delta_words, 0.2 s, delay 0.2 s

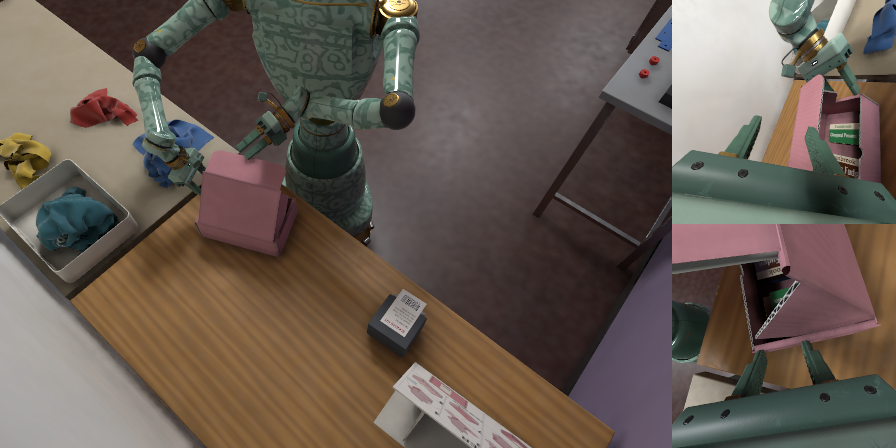R -399 1243 854, 46 88 -14, -30 0 -96, 49. L -255 1070 856, -77 31 -56, 11 93 36, 61. Base. Camera 1334, 0 86 50, 100 0 0

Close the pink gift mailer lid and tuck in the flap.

R down 9 tipleft 1 close 1 L left 3 down 35 away 13 tipaway 1 ccw 3 tipright 2 B500500500
